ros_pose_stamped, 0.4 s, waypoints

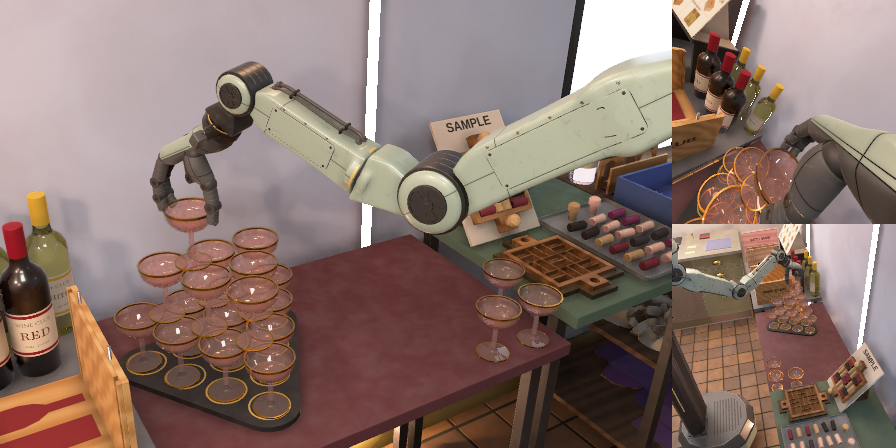R 737 406 1079, 0 0 -100, 90 43 0, 86, tips 19 3 148, 31 109 150, 9 108 149, -13 50 73. Base. Camera -396 780 1638, 77 -46 -45, -50 -86 2
pose: {position: {x: 0.7374, y: 0.4064, z: 1.0789}, orientation: {x: -0.536, y: -0.844, z: 0.000, w: 0.000}}
gripper: {position: 0.0864}
thumb: {thumb_x: 0.0190, thumb_y: 0.0029, thumb_z: 0.1484}
index: {index_x: 0.0313, index_y: 0.1086, index_z: 0.1497}
middle: {middle_x: 0.0085, middle_y: 0.1083, middle_z: 0.1495}
ring: {ring_x: -0.0134, ring_y: 0.0501, ring_z: 0.0725}
base: {forward: 0.0000, left: 0.0000, turn_left: 0.000}

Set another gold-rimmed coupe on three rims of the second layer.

pose: {position: {x: 0.7310, y: 0.3755, z: 1.1189}, orientation: {x: -0.531, y: -0.847, z: -0.002, w: -0.002}}
gripper: {position: 0.0950}
thumb: {thumb_x: 0.0190, thumb_y: -0.0008, thumb_z: 0.1484}
index: {index_x: 0.0303, index_y: 0.1136, index_z: 0.1497}
middle: {middle_x: 0.0085, middle_y: 0.1133, middle_z: 0.1495}
ring: {ring_x: -0.0134, ring_y: 0.0480, ring_z: 0.0794}
base: {forward: -0.0001, left: 0.0000, turn_left: 0.000}
